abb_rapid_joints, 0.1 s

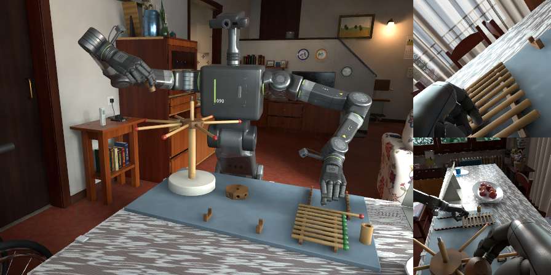R joints 99 44 -69 63 136 -94 -13, 489 -200 410, -51 39 -76, 53 84 8, 30, tips 16 25 124, 23 70 125, 6 69 125, -10 43 56, -22 42 51. L joints 32 76 -56 102 14 -19 66, 505 401 43, 35 -5 -93, -93 11 -36, 8, tips 17 -31 106, 18 -64 108, 6 -43 74, -10 -40 66, -21 -39 60. Torso joints 271. Base. Camera 1423 279 476, -93 -27 -24, -28 96 1
T_ROB_R: MoveAbsJ [98.9,44.2,-69.0,63.2,136.4,-94.1,-13.1], vmax, fine, tool0;
T_ROB_R: g_MoveTo 29.5;
T_ROB_R: Set_thumb [15.6,25.1,124.3];
T_ROB_R: Set_index [23.5,69.9,124.7];
T_ROB_R: Set_middle [6.1,69.3,124.8];
T_ROB_R: Set_ring [-9.7,43.5,55.5];
T_ROB_R: Set_little [-21.9,41.5,50.9];
T_ROB_L: MoveAbsJ [31.9,76.0,-56.0,102.0,14.4,-18.9,65.5], vmax, fine, tool0;
T_ROB_L: g_MoveTo 7.7;
T_ROB_L: Set_thumb [17.4,-30.7,106.4];
T_ROB_L: Set_index [17.6,-63.7,108.2];
T_ROB_L: Set_middle [6.2,-43.0,73.9];
T_ROB_L: Set_ring [-10.2,-40.5,66.1];
T_ROB_L: Set_little [-21.4,-39.1,59.5];
Set_torso [271.1];
Set_base [0.0,0.0,0.0];

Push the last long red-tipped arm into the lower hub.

T_ROB_R: g_MoveTo 15.0;
T_ROB_R: Set_thumb [16.7,37.1,121.4];
T_ROB_R: Set_index [22.5,65.4,123.7];
T_ROB_R: Set_middle [6.0,62.5,122.4];
T_ROB_R: Set_ring [-9.8,42.8,55.8];
T_ROB_R: Set_little [-21.5,41.5,50.9];
T_ROB_L: MoveAbsJ [31.5,75.7,-55.9,101.9,14.0,-19.4,65.8], vmax, fine, tool0;
T_ROB_L: g_MoveTo 7.4;
T_ROB_L: Set_thumb [17.5,-31.7,106.4];
T_ROB_L: Set_index [17.2,-63.4,108.0];
T_ROB_L: Set_middle [6.2,-43.2,74.1];
T_ROB_L: Set_ring [-10.3,-40.5,65.8];
T_ROB_L: Set_little [-21.0,-39.3,59.6];
Set_base [0.0,-0.1,0.0];
